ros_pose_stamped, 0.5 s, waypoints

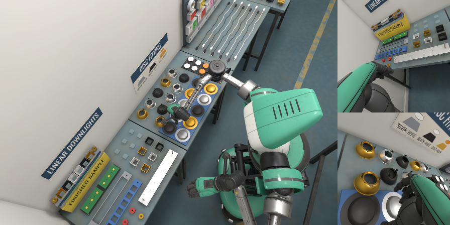R 560 -225 66, -1 0 -100, 47 -88 0, 49, tips 15 3 124, 15 90 125, 6 44 74, -10 41 66, -21 39 59. L 413 220 237, 0 0 -100, -100 0 0, 96, tips 15 12 123, 21 -106 124, 4 -106 125, -13 -107 122, -28 -104 102. Base. Camera 488 451 1318, 7 -49 -87, -100 -2 -7
right_pose: {position: {x: 0.5601, y: -0.2253, z: 0.0658}, orientation: {x: -0.970, y: -0.244, z: 0.005, w: 0.001}}
right_gripper: {position: 0.0485}
right_thumb: {thumb_x: 0.0149, thumb_y: 0.0034, thumb_z: 0.1243}
right_index: {index_x: 0.0151, index_y: 0.0901, index_z: 0.1253}
right_middle: {middle_x: 0.0062, middle_y: 0.0436, middle_z: 0.0745}
right_ring: {ring_x: -0.0097, ring_y: 0.0407, ring_z: 0.0656}
right_little: {little_x: -0.0214, little_y: 0.0389, little_z: 0.0593}
left_pose: {position: {x: 0.4130, y: 0.2198, z: 0.2373}, orientation: {x: 0.707, y: -0.707, z: 0.000, w: 0.001}}
left_gripper: {position: 0.0960}
left_thumb: {thumb_x: 0.0151, thumb_y: 0.0120, thumb_z: 0.1231}
left_index: {index_x: 0.0211, index_y: -0.1057, index_z: 0.1242}
left_middle: {middle_x: 0.0040, middle_y: -0.1062, middle_z: 0.1253}
left_ring: {ring_x: -0.0125, ring_y: -0.1069, ring_z: 0.1215}
left_little: {little_x: -0.0281, little_y: -0.1044, little_z: 0.1022}
base: {forward: 0.0000, left: 0.0000, turn_left: 0.000}

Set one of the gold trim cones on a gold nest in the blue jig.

right_pose: {position: {x: 0.6389, y: -0.2305, z: 0.0794}, orientation: {x: -0.934, y: -0.344, z: 0.060, w: 0.070}}
right_gripper: {position: 0.0484}
right_thumb: {thumb_x: 0.0148, thumb_y: 0.0035, thumb_z: 0.1243}
right_index: {index_x: 0.0152, index_y: 0.0904, index_z: 0.1253}
right_middle: {middle_x: 0.0062, middle_y: 0.0440, middle_z: 0.0741}
right_ring: {ring_x: -0.0097, ring_y: 0.0406, ring_z: 0.0657}
right_little: {little_x: -0.0212, little_y: 0.0389, little_z: 0.0594}
left_pose: {position: {x: 0.4129, y: 0.2198, z: 0.2374}, orientation: {x: 0.707, y: -0.707, z: 0.000, w: 0.000}}
base: {forward: -0.0001, left: 0.0001, turn_left: 0.001}
